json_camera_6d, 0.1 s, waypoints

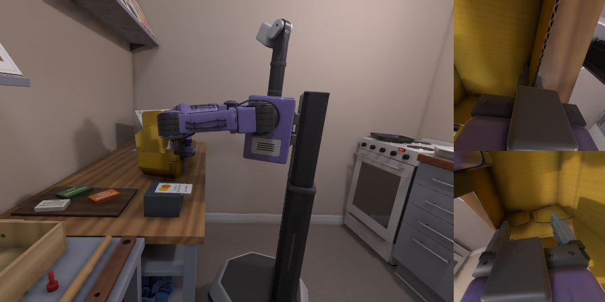R -264 -10 1220, -8 97 24, -98 -12 13, 85. L -218 90 1106, -8 97 23, 98 12 -15, 7. Base. Camera 377, 7 -97 -23
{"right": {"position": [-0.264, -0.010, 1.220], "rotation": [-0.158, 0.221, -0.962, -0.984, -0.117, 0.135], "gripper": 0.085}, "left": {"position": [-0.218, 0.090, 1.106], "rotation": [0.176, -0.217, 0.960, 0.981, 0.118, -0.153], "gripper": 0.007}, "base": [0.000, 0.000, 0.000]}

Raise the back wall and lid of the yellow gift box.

{"right": {"position": [-0.266, 0.005, 1.225], "rotation": [-0.158, 0.220, -0.963, -0.986, -0.096, 0.140], "gripper": 0.086}, "left": {"position": [-0.221, 0.093, 1.107], "rotation": [0.180, -0.215, 0.960, 0.981, 0.115, -0.158], "gripper": 0.046}, "base": [0.000, 0.000, 0.000]}
